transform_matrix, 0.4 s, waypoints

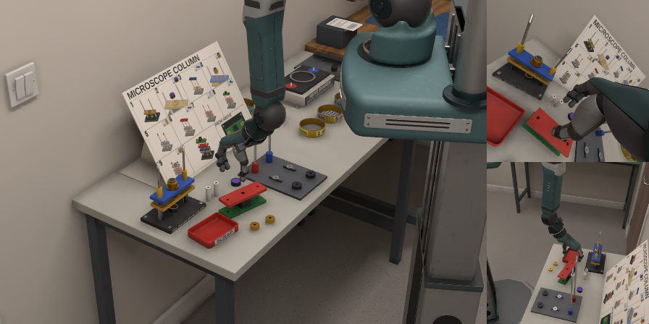R 409 -288 120, 0 0 -100, 75 -66 0, 53, tips 15 13 124, 24 80 125, 7 81 125. Base. Camera 172 1423 1220, 10 -84 -53, -99 -12 0
matrix: 0.660 0.751 0.001 0.409 0.751 -0.660 -0.002 -0.288 -0.001 0.002 -1.000 0.120; gripper: 0.053; thumb: 0.015 0.013 0.124; index: 0.024 0.080 0.125; middle: 0.007 0.081 0.125
base: 0.000 0.000 0.000

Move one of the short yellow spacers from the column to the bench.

matrix: 0.479 0.878 -0.001 0.522 0.878 -0.479 0.000 -0.234 0.000 -0.001 -1.000 0.213; thumb: 0.015 0.013 0.125; middle: 0.007 0.080 0.125
